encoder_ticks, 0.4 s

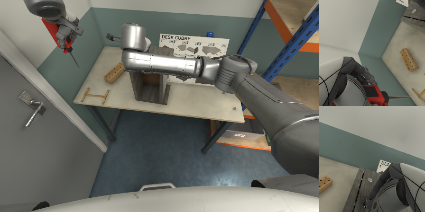R joints 65 20 -66 94 23 -94 108, 716 45 1120, 19 19 -96, 89 -44 9, 0, tips 18 40 123, 19 62 125, 7 47 73, -11 45 65. L joints 115 65 -114 102 -113 62 -135, 666 296 1250, 8 52 -85, -98 21 3, 36, tips 14 -24 134, 26 -76 136, 6 -76 135, -10 -74 131. Torso joints 887. Base. Head -5 56. Camera 129 -5 1573, 55 -5 -83, -9 -100 0
2791,2280,1297,3120,2311,978,3278,0,18,40,123,19,62,125,7,47,73,-11,45,65,3361,2789,756,3210,767,2757,507,36,14,-24,134,26,-76,136,6,-76,135,-10,-74,131,887,0,0,2048,1990,2684

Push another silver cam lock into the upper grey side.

2786,2281,1297,3122,2307,980,3281,0,18,44,121,19,59,123,7,47,73,-11,45,65,3363,2789,756,3211,767,2759,507,20,30,-75,110,22,-44,123,6,-62,131,-10,-65,128,887,0,0,2048,1990,2684
